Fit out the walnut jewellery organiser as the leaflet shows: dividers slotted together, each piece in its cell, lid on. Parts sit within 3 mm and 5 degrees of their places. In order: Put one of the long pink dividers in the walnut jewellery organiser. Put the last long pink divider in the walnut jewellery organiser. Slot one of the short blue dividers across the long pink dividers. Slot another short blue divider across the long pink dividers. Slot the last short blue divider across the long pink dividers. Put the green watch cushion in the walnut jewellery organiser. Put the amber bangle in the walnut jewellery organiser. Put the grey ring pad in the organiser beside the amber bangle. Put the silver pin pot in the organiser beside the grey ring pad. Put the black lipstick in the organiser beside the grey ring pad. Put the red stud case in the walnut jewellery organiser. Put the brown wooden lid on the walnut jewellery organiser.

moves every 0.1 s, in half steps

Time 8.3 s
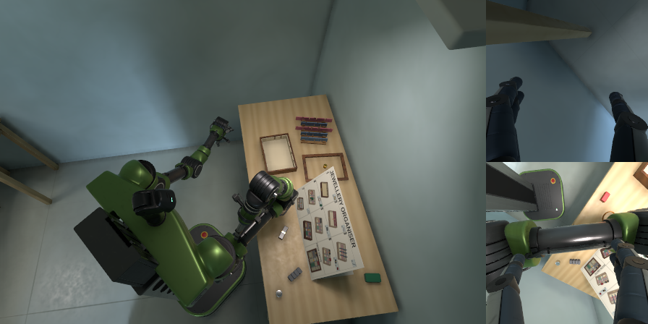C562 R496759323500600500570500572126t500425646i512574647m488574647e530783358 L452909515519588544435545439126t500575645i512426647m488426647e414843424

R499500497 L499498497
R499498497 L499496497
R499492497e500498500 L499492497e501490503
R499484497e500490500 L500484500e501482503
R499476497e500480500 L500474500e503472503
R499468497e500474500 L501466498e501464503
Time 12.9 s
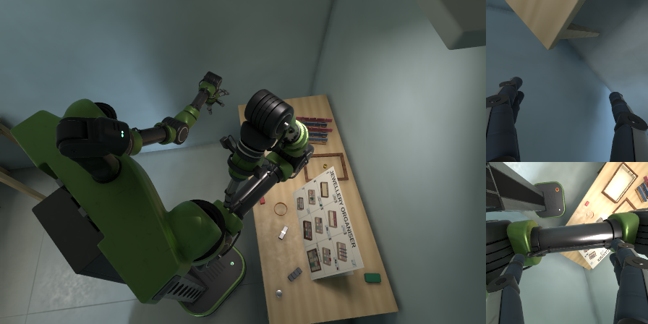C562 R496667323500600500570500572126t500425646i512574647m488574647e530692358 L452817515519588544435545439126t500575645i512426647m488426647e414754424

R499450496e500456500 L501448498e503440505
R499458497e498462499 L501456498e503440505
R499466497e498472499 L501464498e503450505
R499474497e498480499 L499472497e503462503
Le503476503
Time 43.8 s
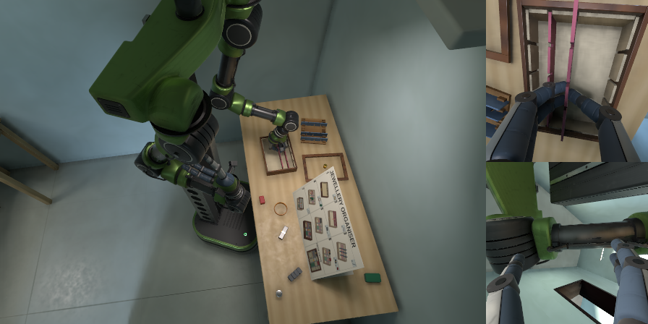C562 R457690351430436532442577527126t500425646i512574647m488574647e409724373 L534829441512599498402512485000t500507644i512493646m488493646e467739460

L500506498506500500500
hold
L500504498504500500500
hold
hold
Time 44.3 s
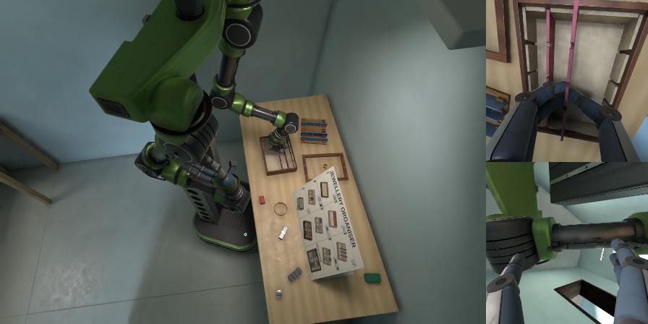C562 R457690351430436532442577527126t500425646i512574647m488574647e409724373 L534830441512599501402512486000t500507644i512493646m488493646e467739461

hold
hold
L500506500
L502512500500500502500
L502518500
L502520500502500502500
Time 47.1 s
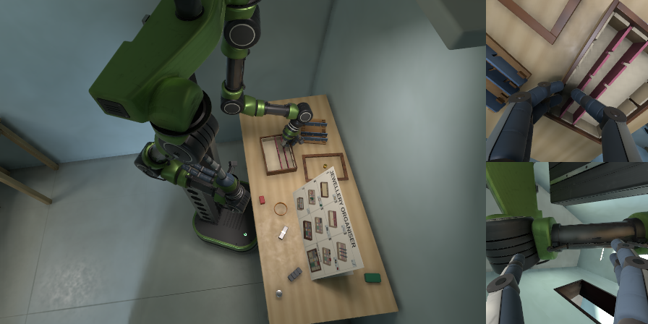C562 R457690351430436532442577527126t500425646i512574647m488574647e409724373 L552826449505600505422507438012t500515646i512486646m488486646e479742455

L629496561496394504500
L629486563496394502500
L621480561496404500500
L607480552496416500500
L577494538498440500500
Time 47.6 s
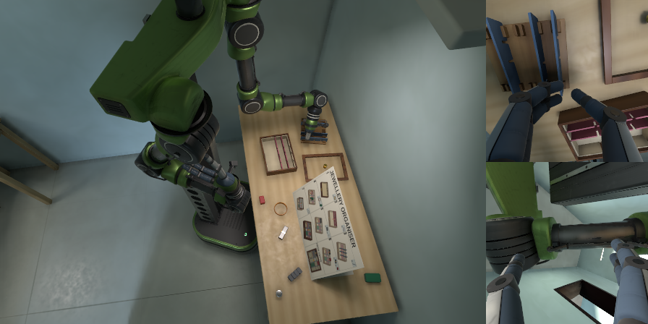C562 R457690351430436532442577527126t500425646i512574647m488574647e409724373 L576824461500600504477504403012t500515646i512486646m488486646e498743456

L547510523498462500500
L520520510
L506522504
L500516500
hold
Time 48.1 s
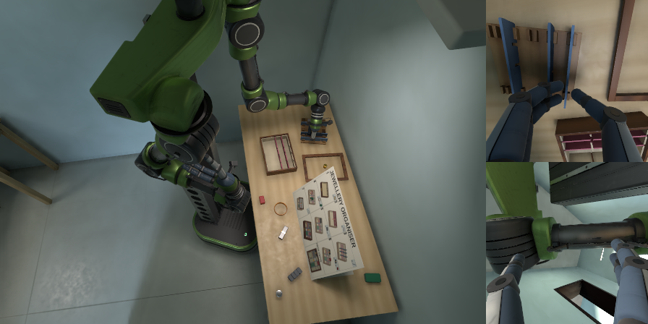C562 R457690351430436532442577527126t500425646i512574647m488574647e409724373 L580827463500600503489503401012t500515646i512486646m488486646e503743457

hold
hold
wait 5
L496516500
L496532502502500498500t500496500i500503500m500503500
L496544502t500495500i500504500m500504500
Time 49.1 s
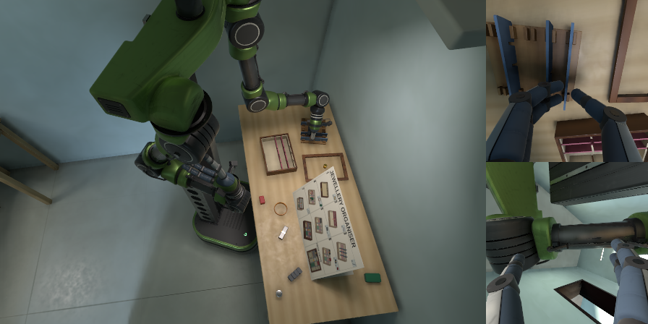C562 R457690351430436532442577527126t500425646i512574647m488574647e409724373 L580830463500600503489503401010t500514646i512487646m488486646e504743457

L498542502t500495500m500504500
L500530502t500495500i500504500m500504500
Lt500495500i500504500m500504500
L500506500t500499500i500504500m500505500
L498498500t500494497i500504498m500504498
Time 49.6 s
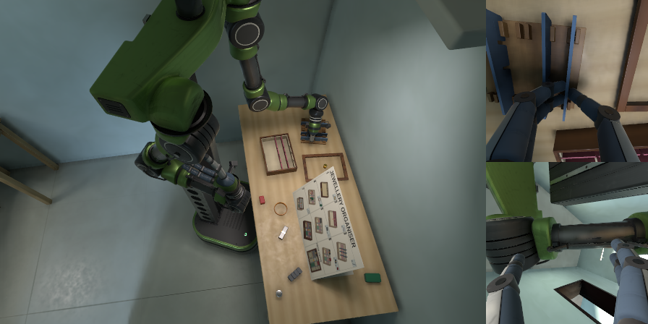C562 R457690351430436532442577527126t500425646i512574647m488574647e409724373 L580835463501600504489504401001t500509646i512491647m488491647e506742458

L498478498t500482490i500513494m500513494
L494454496t500472481i500520488m500520488
L476434479502498500500t500471480i500523487m500523487
L449430459504496500500
L414446430508494500500t500473483
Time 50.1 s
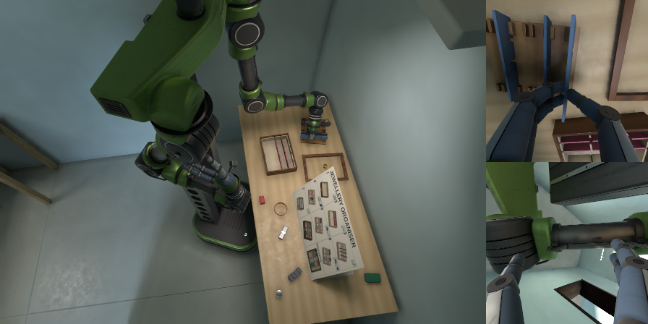C562 R458690351430436532442577527126t500425646i512574647m488574647e409724373 L577827460501600505490505401000t500506644i512492646m488492646e499743456

L386468409510492498500
L368486397510490498500
L362494393508486498500
L362494393506480496500
L364490395506476496500
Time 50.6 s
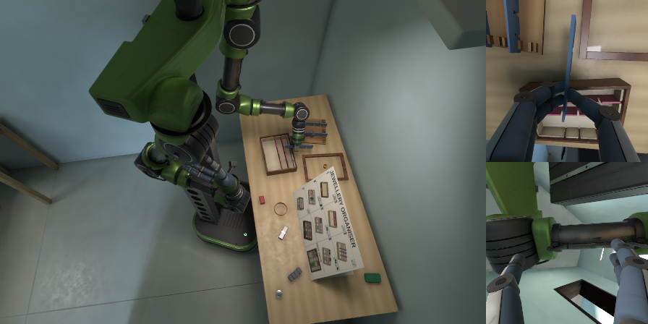C562 R457690351430436532442577527126t500425646i512574647m488574647e409724373 L553823441501599512498512401000t500506644i512492646m488492646e470740456

L370488401504474494500
L384488411500474494500
L413498434498480494500
L445510457498486496500
L473520477
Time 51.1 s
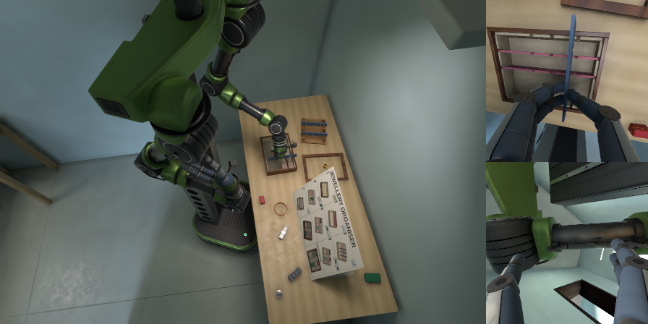C562 R457690351430436532442577527126t500425646i512574647m488574647e409724373 L532822425503599515513514402000t500506644i512492646m488492646e459734476

L488524490
L496518494
hold
hold
L500500500
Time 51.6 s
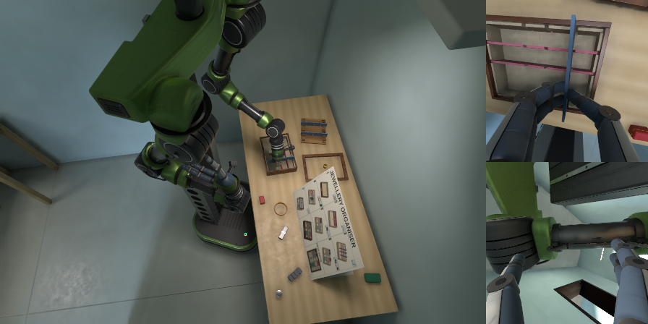C562 R457690351430436532442577527126t500425646i512574647m488574647e409724373 L530825424503599515515514402000t500506644i512492646m488492646e461734478

hold
hold
Lt500474484i500524487m500524487
hold
hold
hold
hold
L502500500
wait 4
L502502498498500502500
L504504498
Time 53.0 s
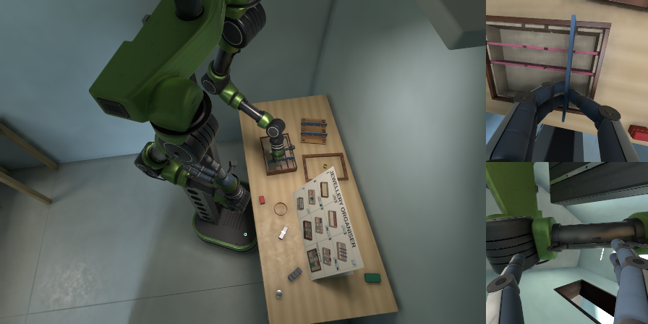C562 R457690351430436532442577527126t500425646i512574647m488574647e409724373 L530825423502599514515514402000t500506644i512492646m488492646e461734477

L504508498
L502510500
L500510500
L498508500
L496506500
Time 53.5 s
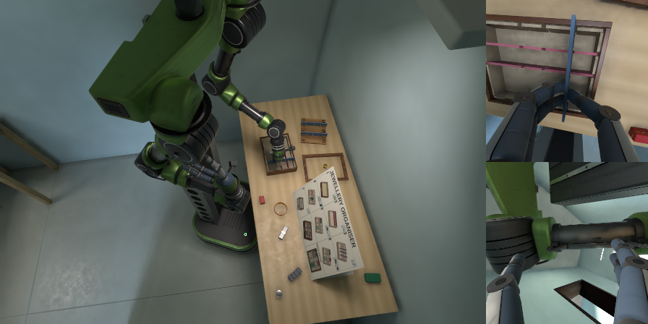C562 R457690351430436532442577527126t500425646i512574647m488574647e409724373 L531827423502599514515513402000t500506644i512492646m488492646e461735476

L498506500
L498508500
L500510500
L500512500
L502512500498500502500t500475485i500524486m500524486
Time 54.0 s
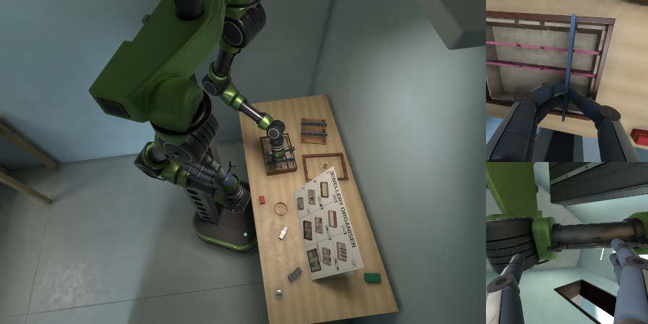C562 R457690351430436532442577527126t500425646i512574647m488574647e409724373 L530829423502599514515513402000t500506644i512492646m488492646e461735476

L502510500498500504500
L504508500
L504506500500500504500
hold
hold
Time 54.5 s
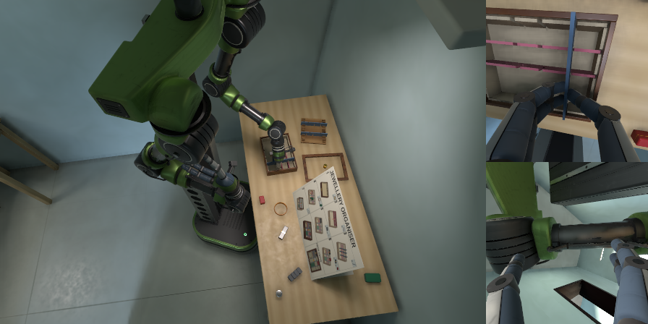C562 R457690351430436532442577527126t500425646i512574647m488574647e409724373 L531830423500599513515513402000t500506644i512492645m488492646e462735475

hold
hold
L498498500500500500500
L496498498500500496500
L496496498500500494500
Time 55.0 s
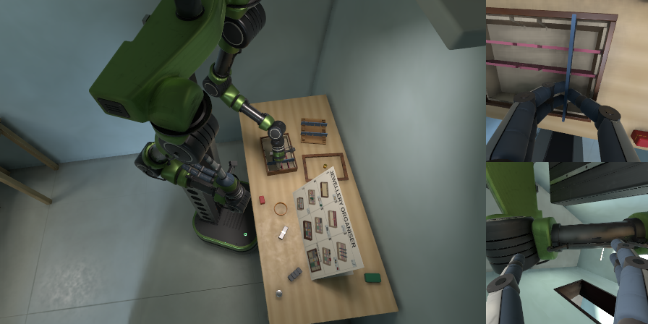C562 R457690351430436532442577527126t500425646i512574647m488574647e409724373 L531830423501599513515513402000t500506644i512492645m488492646e462735475

L496496500502500492500
hold
hold
L498500500500498502500
L500502500498498506500
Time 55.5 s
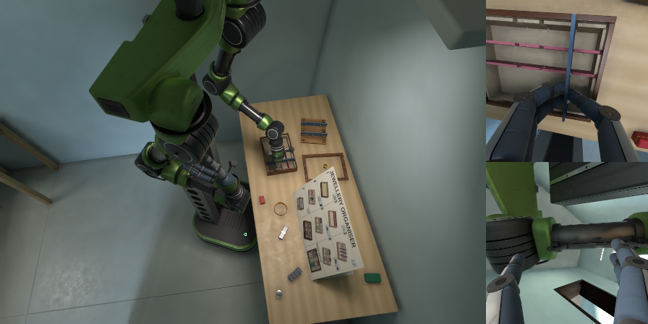C562 R457690351430436532442577527126t500425646i512574647m488574647e409724373 L530830423503599514515513402000t500506644i512492645m488492646e462735477

L502504500498500508500
L504504500498500510500
L504504500498500508500
L502502500500500506500
hold
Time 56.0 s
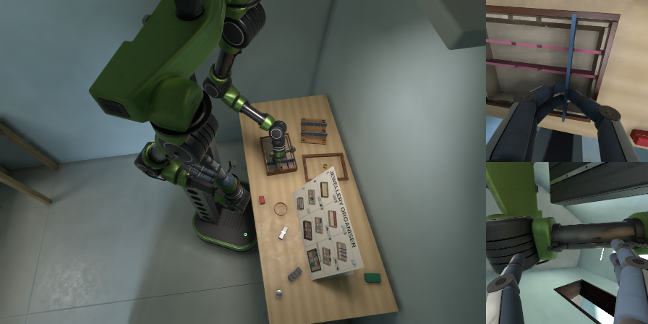C562 R457690351430436532442577527126t500425646i512574647m488574647e409724373 L531830423497599513515513402000t500506644i512492645m488492646e462736473

hold
hold
L500506500m500525486
L500512500498500500500
L500516500
L500518500
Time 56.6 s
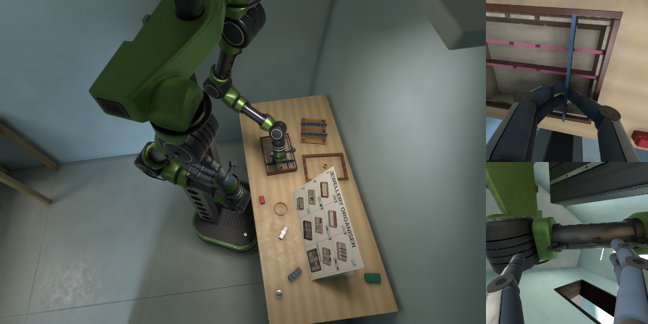C562 R457690351430436532442577527126t500425646i512574647m488574647e409724373 L530832423497599512515513402000t500506644i512492645m488492646e463736473

L500518500498500502500
L500518500t500481490i500519491m500519490
Lt500493497i500507497m500507497
L500508500t500501500i500499500m500499500
Lt500502500i500498500m500498500
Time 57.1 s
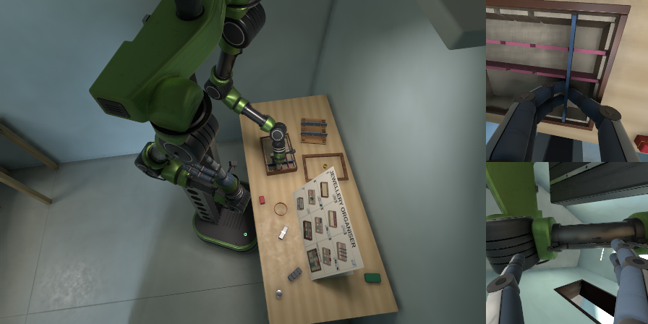C562 R457690351430436532442577527126t500425646i512574647m488574647e409724373 L531835424496599511514512402000t500508645i512491646m488491646e464737472

Lt500503500i500497500m500497500
hold
Lm500498500
Lt500503500
Lt500503500i500499500m500498500
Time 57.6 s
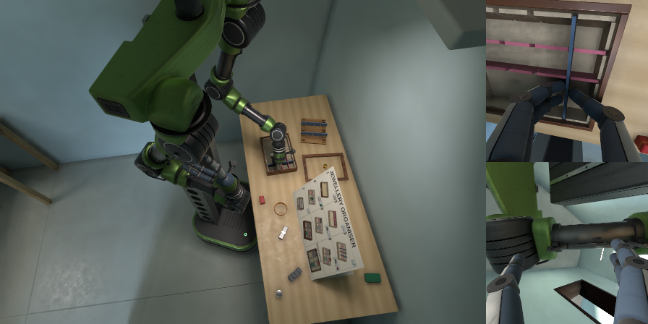C562 R457690351430436532442577527126t500425646i512574647m488574647e409724373 L531835423496599511515512402007t500512645i512488646m488488646e464737472

Lt500503500i500498500
L500498500t500502501i500498501
hold
L500496500
L500476500
L506456504
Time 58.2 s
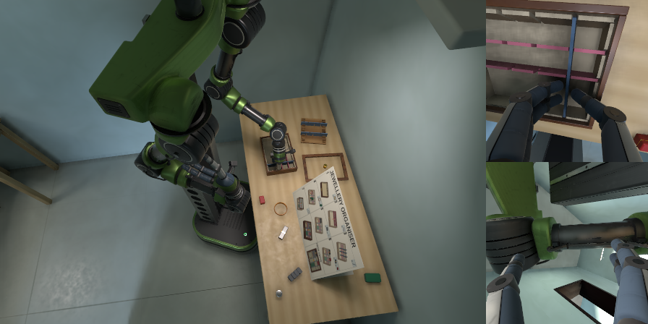C562 R457690351430436532442577527126t500425646i512574647m488574647e409724373 L531833424496599511515512402011t500515646i512486647m488486646e463736472

L529440523498502500500
L559440545498506498500
L592454570496510498500
L616470589496514498500
L632484599496516500500
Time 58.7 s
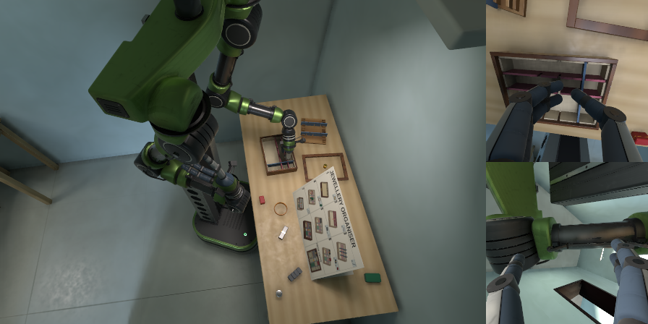C562 R457690351430436532442577527126t500425646i512574647m488574647e409724373 L545824434498600509509509401011t500515646i512486647m488486646e463738461

L638492605496518500500
L642496609496518500500
L640496609496518498500
L640496609496518498500
L636496607496518498500
